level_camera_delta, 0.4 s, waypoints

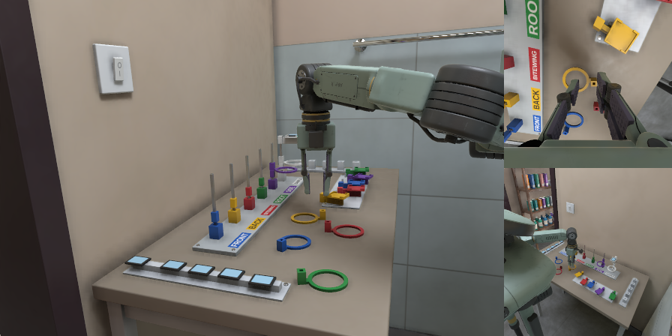R 139 247 849, 0 100 0, 99 1 -16, 30. Base. Camera 324, -1 22 97, 100 5 0

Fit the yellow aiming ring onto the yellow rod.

R510517480500499499500 B500500500
